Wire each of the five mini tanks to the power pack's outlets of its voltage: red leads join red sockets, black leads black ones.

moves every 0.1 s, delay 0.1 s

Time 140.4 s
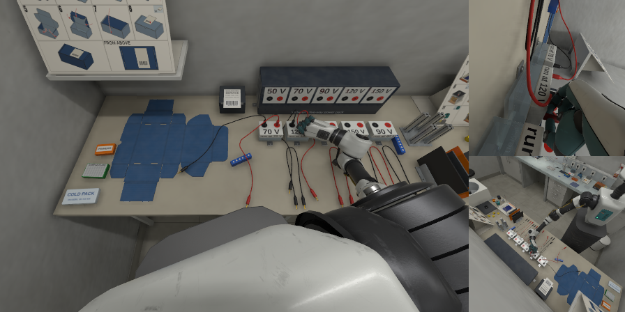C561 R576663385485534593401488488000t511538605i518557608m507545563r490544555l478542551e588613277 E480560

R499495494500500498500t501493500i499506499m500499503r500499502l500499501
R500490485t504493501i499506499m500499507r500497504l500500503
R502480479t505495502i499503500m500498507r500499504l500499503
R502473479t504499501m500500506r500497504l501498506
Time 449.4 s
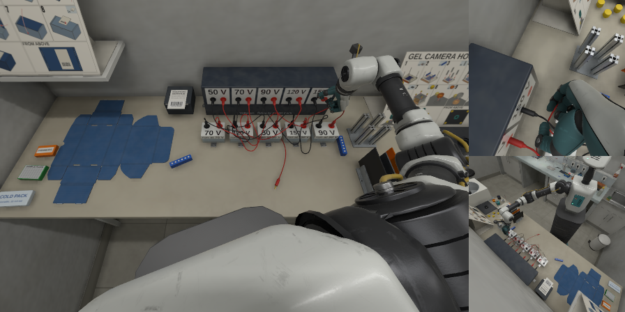C561 R587642392453577542585553499010t518529607i518565608m506543574r490540566l479539560e600590294 E480560

R469497464500536521500
R470505465497541525500
R473510466494543525500
R476512467492543524500
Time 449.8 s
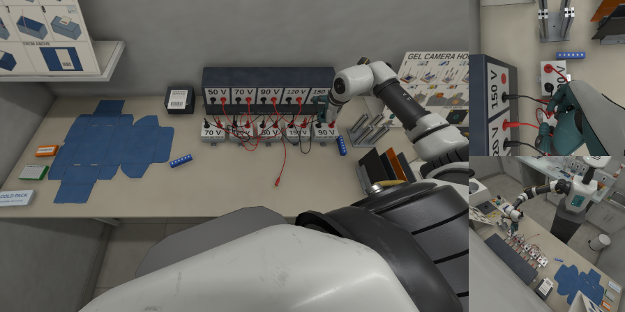C561 R577641381459566563561571465010t518529607i518565608m506543574r490540566l479539560e608585287 E480560

R478513467489543523500
R479514467488543523500
R479514467486544522500
R480514468484543520500
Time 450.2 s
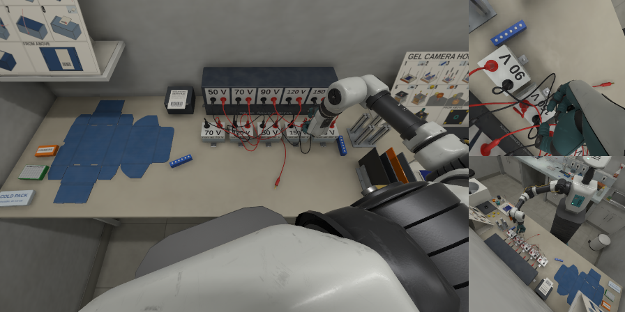C561 R569646369478565572509575435010t518529607i518565608m506543574r490540566l479539560e609585283 E480560

R480514468482543519500
R481514469481542517500
R480514468480543516500
R481513470478542515500
